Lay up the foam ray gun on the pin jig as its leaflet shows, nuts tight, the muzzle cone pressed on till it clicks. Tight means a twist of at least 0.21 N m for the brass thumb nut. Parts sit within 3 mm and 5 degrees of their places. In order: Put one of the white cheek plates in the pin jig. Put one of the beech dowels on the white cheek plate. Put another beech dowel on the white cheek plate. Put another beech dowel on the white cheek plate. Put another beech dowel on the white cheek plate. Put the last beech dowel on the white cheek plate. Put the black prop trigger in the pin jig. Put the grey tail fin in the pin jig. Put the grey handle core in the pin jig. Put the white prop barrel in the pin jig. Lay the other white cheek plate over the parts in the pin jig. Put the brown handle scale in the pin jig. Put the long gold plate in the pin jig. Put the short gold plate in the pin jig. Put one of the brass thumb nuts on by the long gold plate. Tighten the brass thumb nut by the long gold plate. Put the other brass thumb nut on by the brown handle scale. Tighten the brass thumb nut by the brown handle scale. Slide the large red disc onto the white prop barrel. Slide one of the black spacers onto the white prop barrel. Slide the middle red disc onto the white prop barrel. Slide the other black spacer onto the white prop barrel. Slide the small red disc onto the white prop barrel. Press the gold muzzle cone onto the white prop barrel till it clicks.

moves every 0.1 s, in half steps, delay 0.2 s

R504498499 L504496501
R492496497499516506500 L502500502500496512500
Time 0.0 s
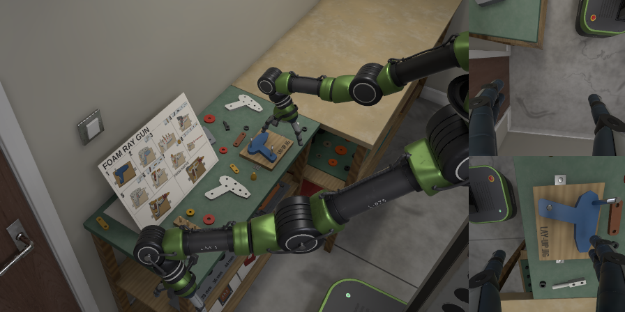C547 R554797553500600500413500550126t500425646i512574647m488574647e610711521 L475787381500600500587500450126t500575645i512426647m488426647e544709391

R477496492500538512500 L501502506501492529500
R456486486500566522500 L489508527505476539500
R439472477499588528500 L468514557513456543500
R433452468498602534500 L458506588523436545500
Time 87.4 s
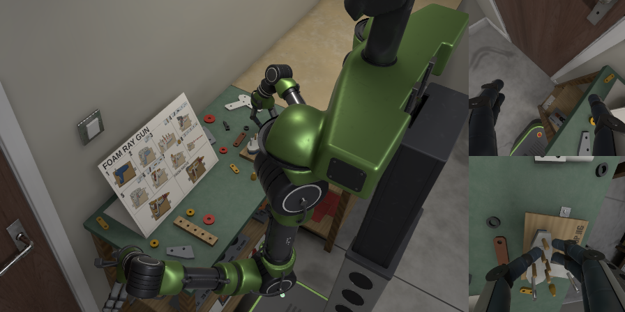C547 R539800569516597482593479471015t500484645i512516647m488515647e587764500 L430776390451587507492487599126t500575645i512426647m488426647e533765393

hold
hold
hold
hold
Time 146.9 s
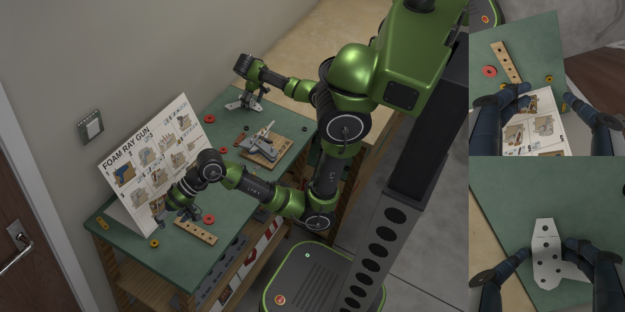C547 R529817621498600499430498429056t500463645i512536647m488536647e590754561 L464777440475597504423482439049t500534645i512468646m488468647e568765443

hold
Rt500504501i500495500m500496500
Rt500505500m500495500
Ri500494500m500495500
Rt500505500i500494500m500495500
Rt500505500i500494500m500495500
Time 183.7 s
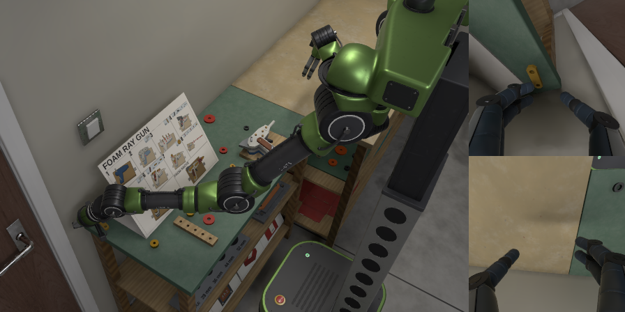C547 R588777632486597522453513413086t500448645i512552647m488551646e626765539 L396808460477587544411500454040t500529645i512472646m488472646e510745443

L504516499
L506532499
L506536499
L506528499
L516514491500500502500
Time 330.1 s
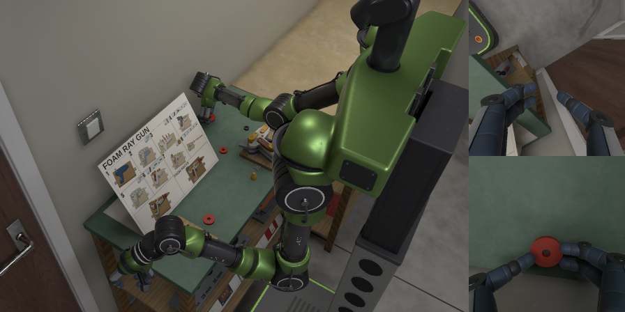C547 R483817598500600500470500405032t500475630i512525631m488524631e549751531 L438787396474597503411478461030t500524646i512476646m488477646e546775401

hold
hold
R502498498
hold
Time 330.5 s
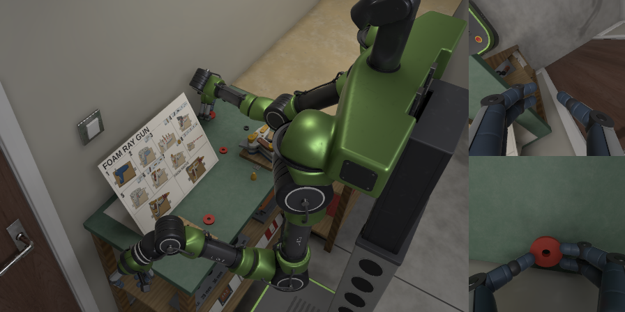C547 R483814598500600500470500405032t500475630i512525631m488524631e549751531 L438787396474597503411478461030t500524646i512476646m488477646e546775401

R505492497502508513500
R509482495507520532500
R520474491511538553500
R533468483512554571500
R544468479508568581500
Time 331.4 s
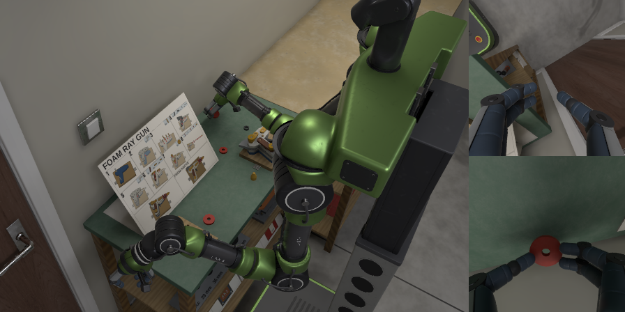C547 R490807594450585519435478427032t500475630i512525631m488524631e575769516 L439787396474597503411478461030t500524646i512476646m488477646e546775401

R550478472477584575500
R548478472473586574500
R545480473467586571500
R541480473464586569500
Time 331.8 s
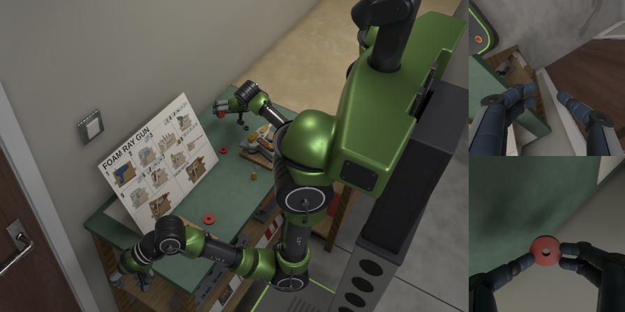C547 R497803590431560541428439468032t500475630i512525631m488524631e589774505 L438787396474597503411478461030t500524646i512476646m488477646e546775401

R541482475460588566500
R539484474458588564500
R539484474454588563500
R539484472453588561500
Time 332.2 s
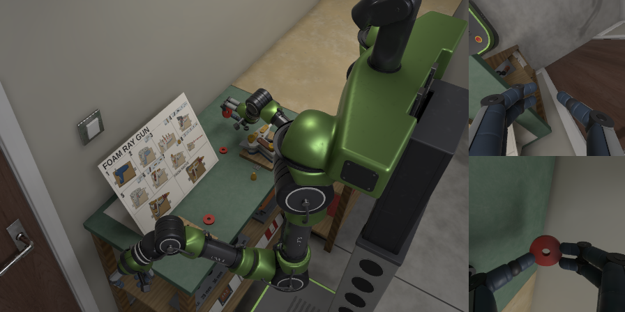C547 R504799586438544565455412516032t500475630i512525631m488524631e597775498 L438787396474597503411478461030t500524646i512476646m488477646e546775401

R541486473449588558500
R543486473448588554500
R545488473444588551500
R546488471443588549500
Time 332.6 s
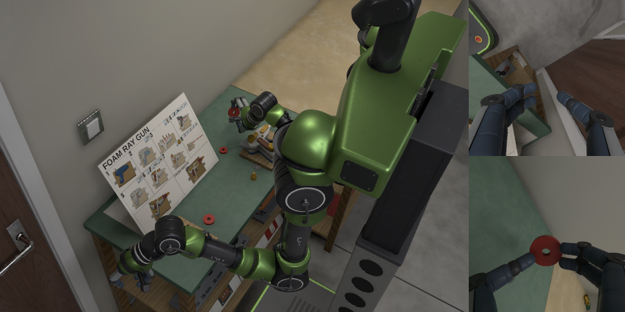C547 R511797582461546580506415552032t500475630i512525631m488523631e600775495 L438787396474597503411478461030t500524646i512476646m488477646e546775401

R548488472441588549500
R550490470439588546500
R552492470438590544500
R556494469436590540500
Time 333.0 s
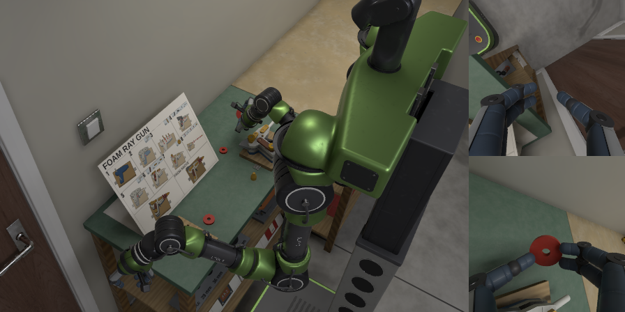C547 R520795577486566574558445560032t500475630i512525631m488523631e601775494 L438787396474597503411478461030t500524646i512476646m488477646e546775401

R556496469435588537500
R558498470433588535500
R558502472433588533500
R551506474434584529500
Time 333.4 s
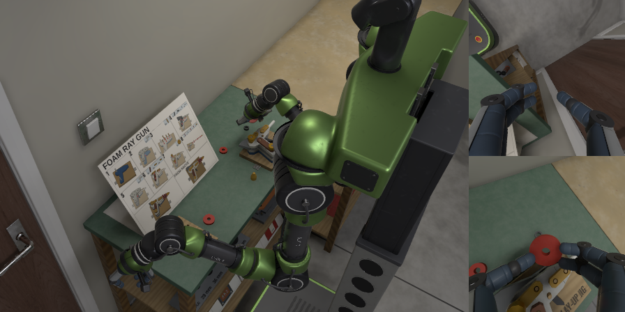C547 R529795572501588547593482533031t500476629i512525631m488523630e601775494 L438787396474597503411478461030t500524646i512476646m488477646e546775401

R540510481439576524500
R526508488453556516500
R513506494472532509500
hold
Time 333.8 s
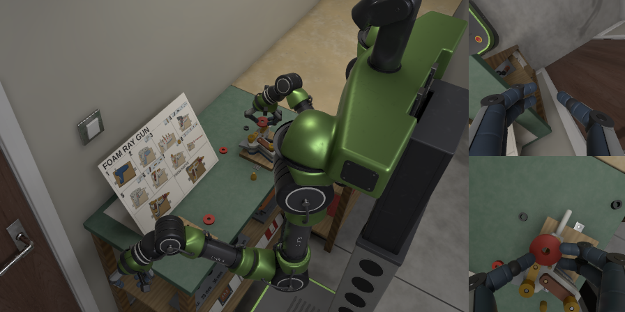C547 R537797567499599510599503488031t500476629i512525631m488523630e601775494 L438787396474597503411478461030t500524646i512476646m488477646e546775401

hold
hold
Rt500504498i500496498m500500501
hold
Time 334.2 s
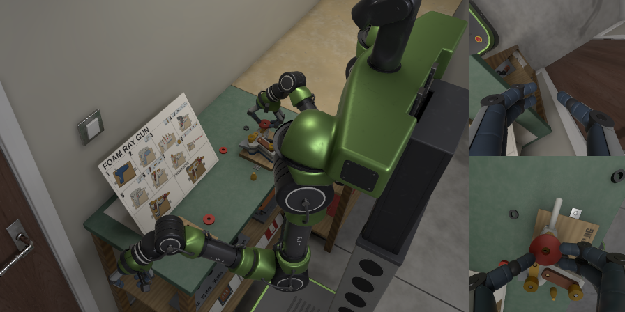C547 R538797566497600502598504478031t500476629i512525631m488523630e601775495 L438787396474597503411478461030t500524646i512476646m488477646e546775401

R502508500
R502518500500500498500
R504522501
R502520498
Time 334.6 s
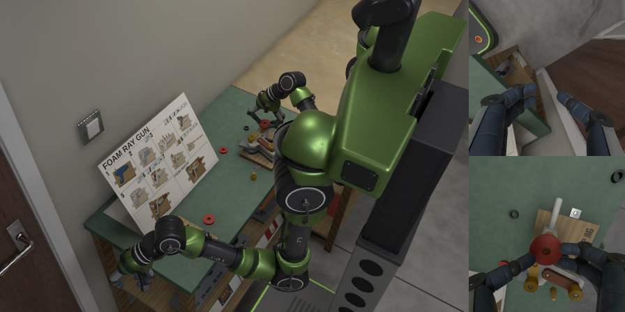C547 R538798566497600502598504479031t500476629i512526631m488523631e601775494 L438787396474597503411478461030t500524646i512476646m488477646e546775401

R502512498
hold
hold
Rt500503500i500496499m500499499
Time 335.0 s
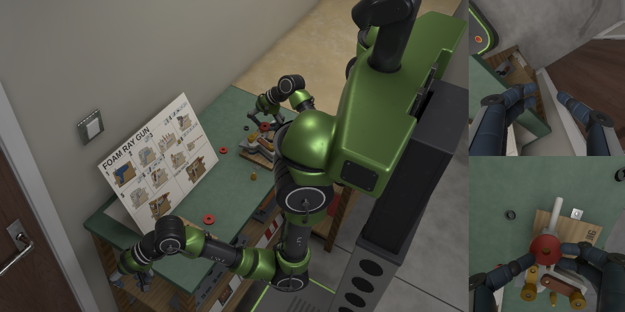C547 R538801567498600502598503478031t500476629i512526631m488523631e601775494 L438787396474597503411478461030t500524646i512476646m488477646e546775401

hold
hold
Rt500501499i500498499
Rt500500499i500501500m500500501
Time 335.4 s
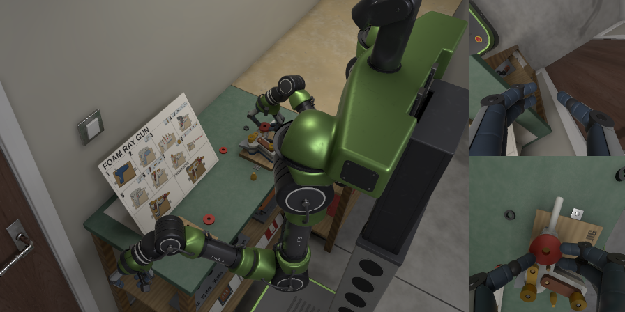C547 R538801566498600502598503479031t500476630i512526631m488523631e601775493 L438787396474597503411478461030t500524646i512476646m488477646e546775401

Rt500498499i500502500m500502500
Rt500497500i500503500m500504500
Rt500493500i500506501m500508500
Rt500490505i500509505m500511504
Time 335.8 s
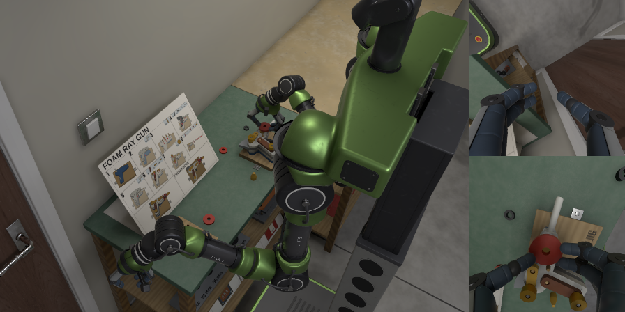C547 R538801566498600502598503479033t500475629i512527631m488524631e601775493 L438787396474597503411478461030t500524646i512476646m488477646e546775401

Ri500506503
Rt500495503i500503502
hold
hold
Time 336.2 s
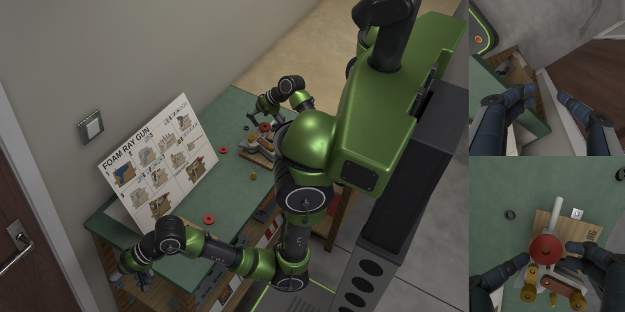C547 R538801566498600502598503479052t500465633i512535634m488534635e601775493 L438787396474597503411478461030t500524646i512476646m488477646e546775401

R502500500509500497500
R502500502524500488500
R501502504538500480500
R501502504547500476500
R501502504551500474500
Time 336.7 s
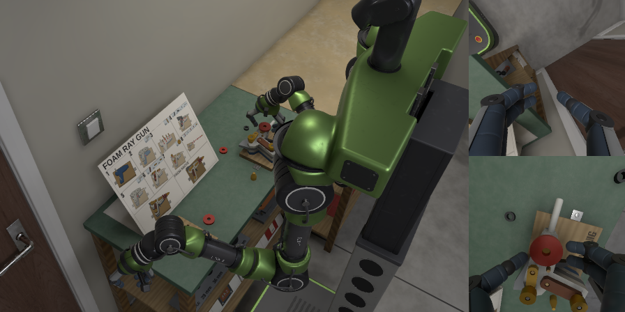C547 R538802567501599510598501479053t500464633i512535634m488535635e603775491 L438787396474597503411478461030t500524646i512476646m488477646e546775401

R503502505553500473500
R503502507553498475500
R503502507551498474500
R501502504542498481500
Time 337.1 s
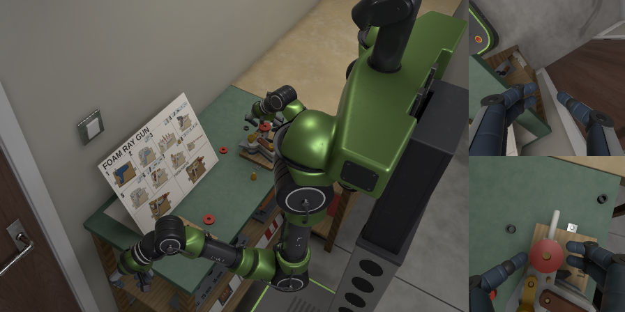C547 R539802569517591538597492477053t500464633i512535635m488535635e609775488 L438787396474597503411478461030t500524646i512476646m488477646e546775401

hold
hold
hold
hold
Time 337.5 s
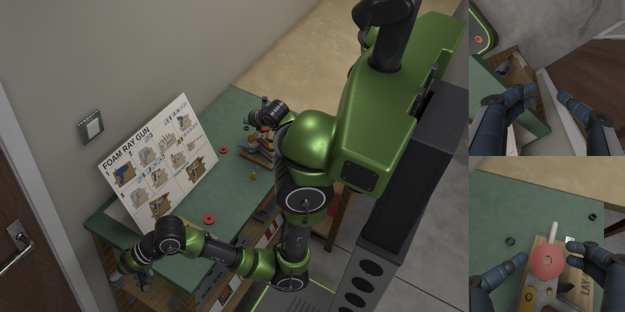C547 R539802570525578557596487476053t500464633i512535635m488535635e612774487 L438787396474597503411478461030t500524646i512476646m488477646e546775401

hold
hold
R504500501
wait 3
R502500498t500504496i500496496m500496496
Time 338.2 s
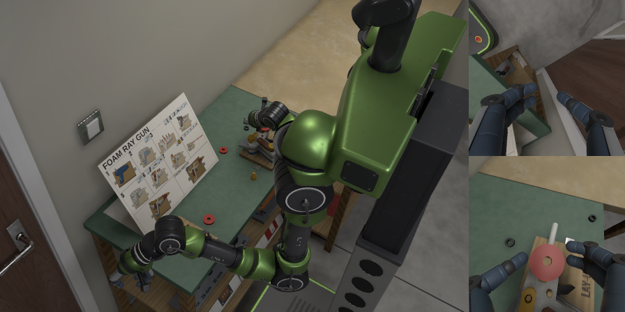C547 R539802570525578557596487476053t500464633i512535635m488535635e612774487 L438787396474597503411478461030t500524646i512476646m488477646e546775401

Rt500505496i500495496m500495496
hold
Rt500503499i500496499m500496499
Rt500503500m500496499
Rt500502499i500498499m500498499
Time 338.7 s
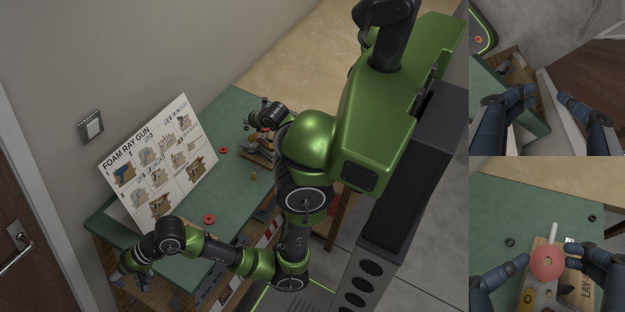C547 R539802570525578557596487476044t500469630i512530631m488531631e613774487 L438787396474597503411478461030t500524646i512476646m488477646e546775401

Rt500504498i500498499m500497498
Rt500506497i500497499m500496498
R502496500498500500500t500505498
R506486503487502506500t500505499i500497500m500494499
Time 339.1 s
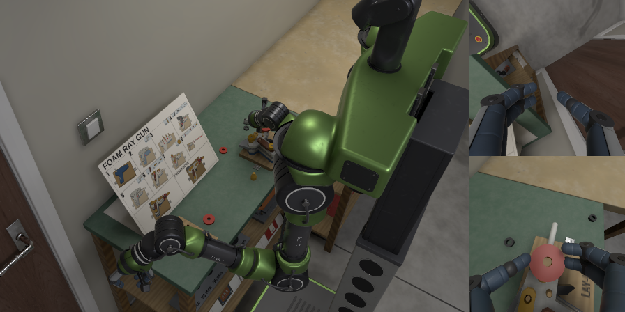C547 R539802570525578557596487476040t500471629i512527630m488529630e613774487 L438787396474597503411478461030t500524646i512476646m488477646e546775401

R508476510471506513500
R520478524447510523500
R530486540429512534500
R539494556416512540500
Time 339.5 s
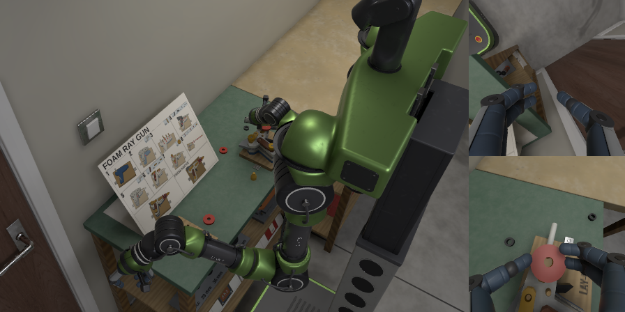C547 R540800571522585548596489475037t500472629i512524630m488530631e608775488 L438787396474597503411478461030t500524646i512476646m488477646e546775401

R547500567409512545500t500503499m500494499
R551508570405512546500i500501500m500495499
R551518568400514548500t500502500
R541532554403514546500
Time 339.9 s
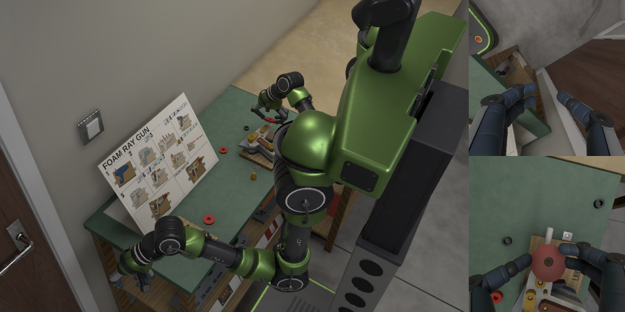C547 R546801579502600500596498471037t500472629i512524630m488530631e596775505 L438787395474597503411478461030t500524646i512476646m488477646e546775401

R530544540407514545500t500502500i500501500
R513550517418514538500m500496499
R502548500433512533500
R497532493458508521500
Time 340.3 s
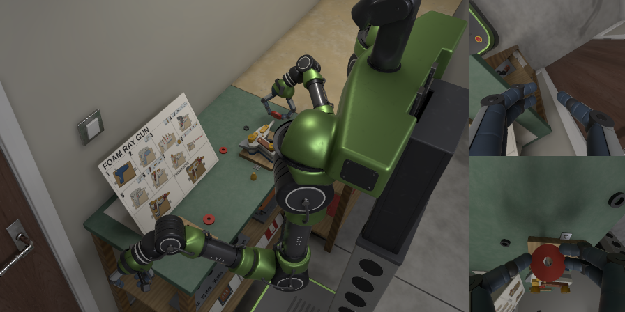C547 R551807587475581447593504463038t500471629i512525630m488529631e596770527 L438787396474597503411477461030t500524646i512476646m488477646e546775401

hold
hold
R499500496
hold
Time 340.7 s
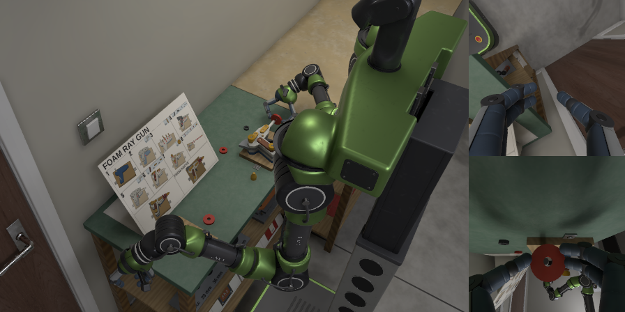C547 R551811586464562431590505458039t500471630i512525630m488529631e596768532 L438787396474597503411477461030t500524646i512476646m488477646e546775401

hold
hold
hold
R498498498
hold
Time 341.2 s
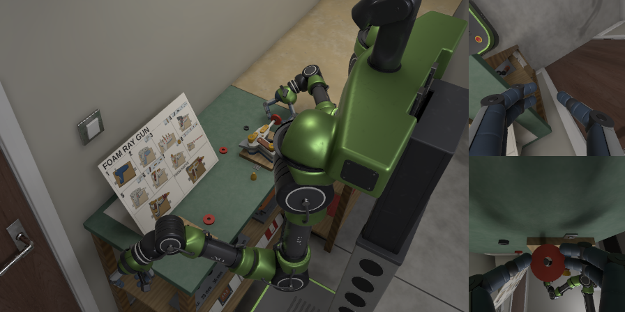C547 R551812586464563431590505457039t500471630i512525630m488529631e596768532 L438787396474597503411477461030t500524646i512476646m488477646e546775401

hold
hold
R499498496502504500500
R495496491502508498500
R494498489502508498500
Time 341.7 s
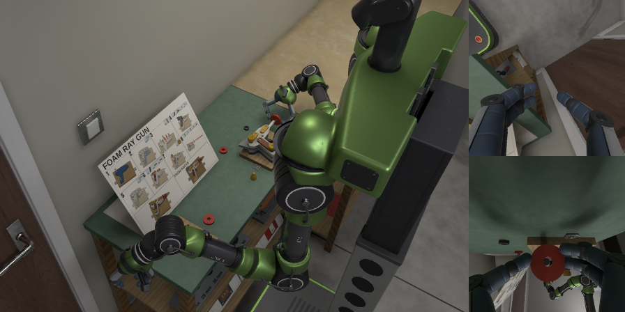C547 R550812586463563431590506457039t500471630i512525630m488529631e596768531 L438787396474597503411477461030t500524646i512476646m488477646e546775401

R492498486
R492500486
R494498487
hold
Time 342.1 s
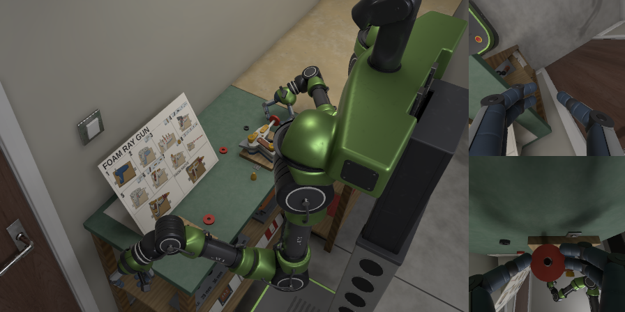C547 R549811584462564433589505454039t500471630i512525630m488529631e596769528 L438787396474597503411477461030t500524646i512476646m488477646e546775401

R499498494
hold
hold
hold
R491498482
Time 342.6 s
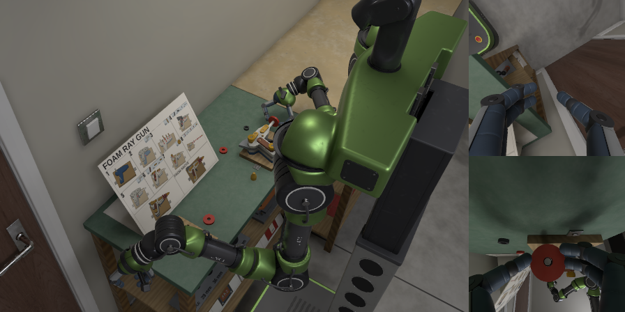C547 R548811583461564433589505454039t500471630i512525630m488529631e596770527 L438787396474597503411477461030t500524646i512476646m488477646e546775401

R480498464
R472498452
R470498450t500502499
R475498459
R483500469t500501500
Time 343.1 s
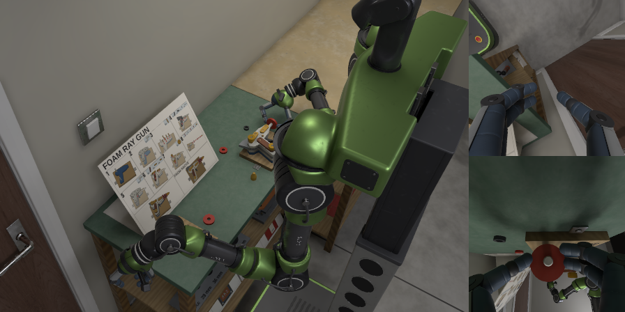C547 R545811578462564433589505454037t500472629i512525630m488528631e596771521 L438787396474597503411477461030t500524646i512476646m488477646e546775401

R491498482
hold
hold
Ri500501501m500498500
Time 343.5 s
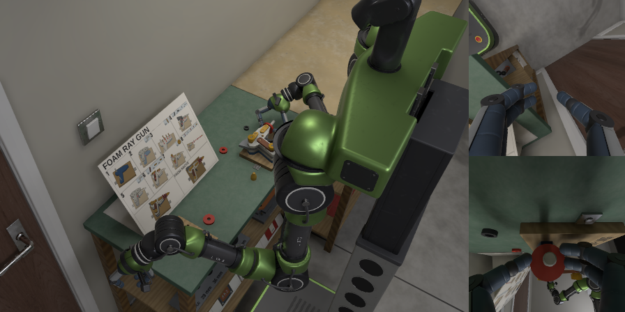C547 R542811573462564433589505454037t500472630i512525630m488528630e596772518 L438787396474597503411478461030t500524646i512476646m488477646e546775401

hold
Rm500498500
Rt500501500m500499500
Rt500501500i500499499
Rt500499500i500501499m500501500
Rt500497500i500503500m500503500
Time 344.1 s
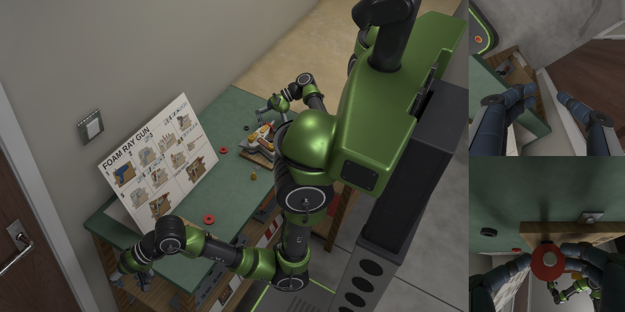C547 R542811573461564433589505454039t500471630i512526631m488529631e596772518 L438787396474597503411477461030t500524646i512476646m488477646e546775401

Rt500496499i500505500m500504501
Rt500493503i500508504m500506505
Rm500504503
Rt500497503
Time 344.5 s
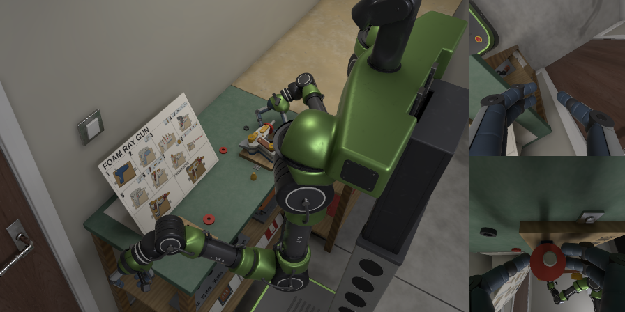C547 R542811573462564433589505454046t500468630i512529630m488532632e596772518 L438787396474597503411477461030t500524646i512476646m488477646e546775401

hold
Ri500501501
R505500505
R513500517
R521500530
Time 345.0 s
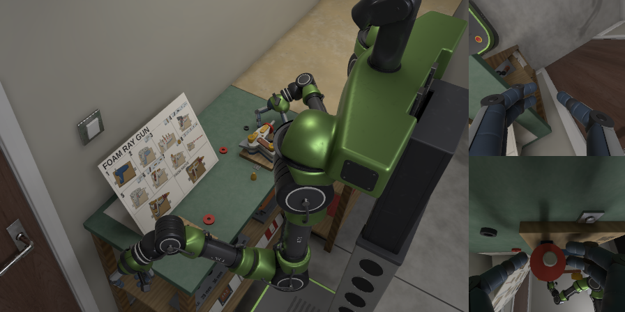C547 R542811573462564433589505454054t500464633i512535634m488535634e596772518 L438787396474597503411478461030t500524646i512476646m488477646e546775401

R529498544
R534498551
R536498551
R529498542
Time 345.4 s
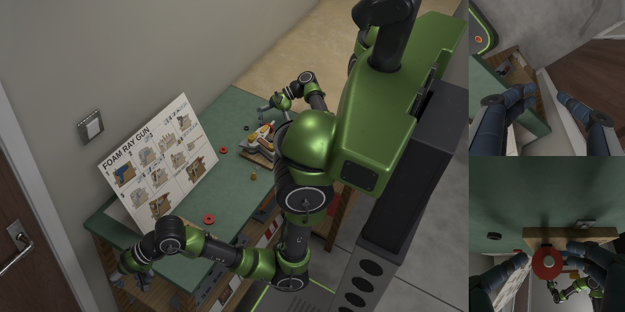C547 R545811579461563433589505454054t500464633i512535635m488535634e596771524 L438787396474597503411478461030t500524646i512476646m488477646e546775401

R518498523
hold
hold
hold
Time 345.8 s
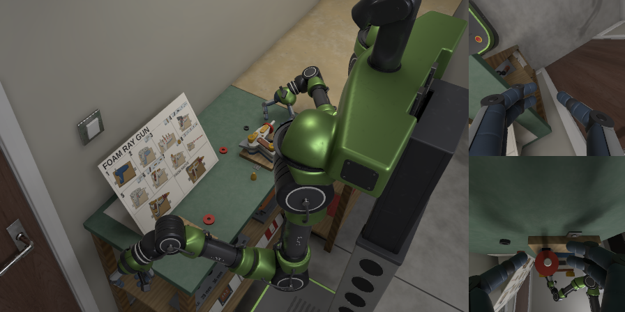C547 R550812585461563433589505454054t500464633i512535635m488535634e596769529 L438787396474597503411477461030t500524646i512476646m488477646e546775401

R510484500509502495500t500504496i500496496m500495496
R524472500518502489500t500512496i500488496m500487496
R555478499537506476500t500512497i500488497
R582494498553508465500t500509499i500490499m500494499
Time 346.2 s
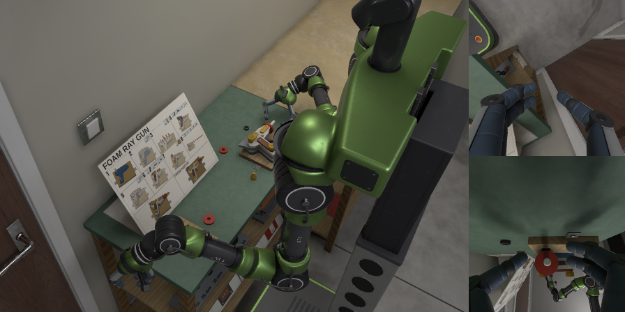C547 R550810586462566435588505454049t500466631i512533633m488532632e597769527 L438787396474597503411477461030t500524646i512476646m488477646e546775401

R598506495567510455500t500502499i500499499m500495499
R601510491571510452500t500502500i500497500m500497500
R595510490564508456500t500502499i500498499m500499499
R585510490555508463500t500502500i500498500m500499500
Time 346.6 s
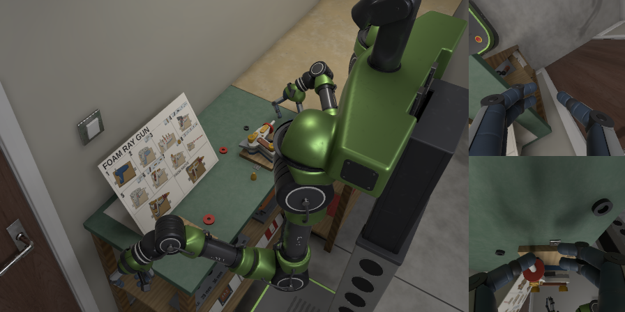C547 R564810586476589461587502450029t500476629i512523630m488523630e599774511 L439787396474597503411477461030t500524646i512476646m488477646e546775401

R568512494544506469500t500502500m500498500
R552516495535504476500t500499500m500501500
R533512498523502484500t500500501m500500501
hold
